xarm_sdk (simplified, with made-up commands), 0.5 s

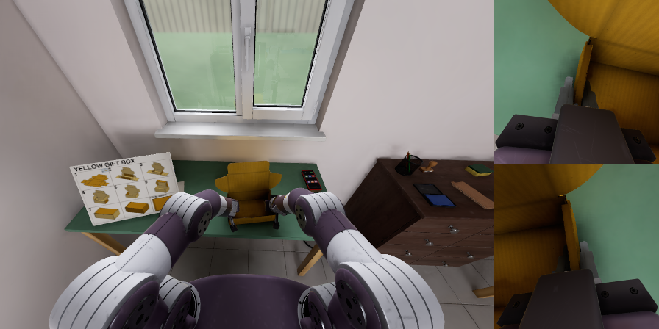R 503 -108 766, 54 6 -84, 15 -99 3, 14. L 473 111 776, 52 12 -85, 18 -98 -3, 14. Base. Camera 22 3 1513, 72 2 -69, 3 -100 0
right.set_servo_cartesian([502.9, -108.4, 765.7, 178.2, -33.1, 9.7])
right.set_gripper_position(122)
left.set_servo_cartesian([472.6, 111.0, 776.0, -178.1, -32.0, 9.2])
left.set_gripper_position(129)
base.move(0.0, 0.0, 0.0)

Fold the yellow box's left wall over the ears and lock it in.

right.set_servo_cartesian([501.1, -108.7, 763.5, 177.1, -33.7, 10.6])
right.set_gripper_position(81)
left.set_servo_cartesian([475.5, 112.7, 759.1, -177.0, -32.9, 10.1])
left.set_gripper_position(88)
